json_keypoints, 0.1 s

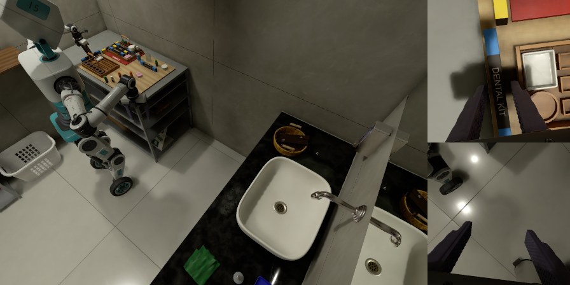R 278 -470 1033, 0 0 -100, 74 -67 0, 87. L 413 646 867, 16 4 -99, 21 -98 0, 40. Base. Camera -34 -1420 2007, 42 43 -80, 73 -68 1
{"right": {"points": [278.3, -470.6, 1153.1, 238.7, -434.3, 1033.3, 317.4, -506.0, 1032.9]}, "left": {"points": [392.9, 641.5, 985.0, 418.9, 616.7, 866.6, 406.3, 675.6, 866.8]}, "base": [0.0, 0.0, 0.000]}

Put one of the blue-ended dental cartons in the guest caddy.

{"right": {"points": [278.1, -470.7, 1153.1, 238.5, -434.4, 1033.3, 317.2, -506.1, 1032.9]}, "left": {"points": [393.0, 641.3, 981.2, 419.2, 616.5, 862.9, 406.6, 675.4, 863.1]}}
